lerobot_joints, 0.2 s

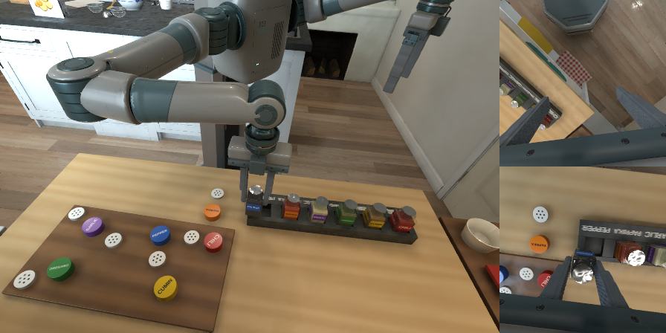R joints 85 79 -84 119 -91 92 -83, 467 -467 109, 0 -1 -100, 84 54 0, 44. L joints 112 12 -89 86 -69 97 -105, 587 -17 318, 0 0 -100, 0 100 0, 128. Torso joints 613. Base. Camera 704 -799 593, -45 58 -68, 75 65 5
{"right_j1.pos": 84.7, "right_j2.pos": 79.0, "right_j3.pos": -83.6, "right_j4.pos": 119.0, "right_j5.pos": -90.8, "right_j6.pos": 91.7, "right_j7.pos": -82.6, "right_grip.pos": 34, "left_j1.pos": 111.8, "left_j2.pos": 12.2, "left_j3.pos": -89.1, "left_j4.pos": 85.5, "left_j5.pos": -69.1, "left_j6.pos": 97.0, "left_j7.pos": -105.2, "left_grip.pos": 100, "t1.pos": 612.7, "forward.pos": 0.0, "left.pos": 0.0, "turn_left.pos": 0.0}

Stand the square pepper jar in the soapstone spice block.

{"right_j1.pos": 84.4, "right_j2.pos": 75.7, "right_j3.pos": -83.3, "right_j4.pos": 120.5, "right_j5.pos": -90.9, "right_j6.pos": 91.6, "right_j7.pos": -80.1, "right_grip.pos": 26, "left_j1.pos": 111.8, "left_j2.pos": 12.2, "left_j3.pos": -89.1, "left_j4.pos": 85.6, "left_j5.pos": -69.1, "left_j6.pos": 97.0, "left_j7.pos": -105.2, "left_grip.pos": 100, "t1.pos": 612.7, "forward.pos": 0.0, "left.pos": 0.0, "turn_left.pos": 0.0}
